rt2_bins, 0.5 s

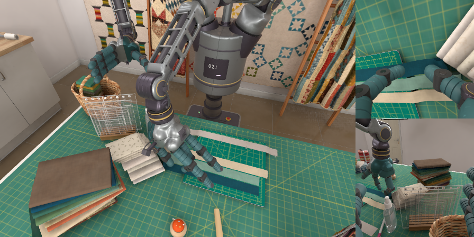R 643 -351 269, 91 40 -7, 40 -91 -1, 202, tips 0 -119 232, 37 116 235, 0 116 235, -37 116 235. L 880 -14 43, 6 24 -97, -25 -94 -24, 40, tips 0 35 232, 37 -164 207, 0 -33 235, -37 -164 207. Camera 1299 134 718, -68 -23 -69, -32 95 0

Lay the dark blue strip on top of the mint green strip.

0 128 128 128 128 128 128 0 128 128 128 128 128 128 128 128 128 128 128 128 128 128 119 128 128 128 204 128 128 128 128 128 128 128 128 128 128 128 128
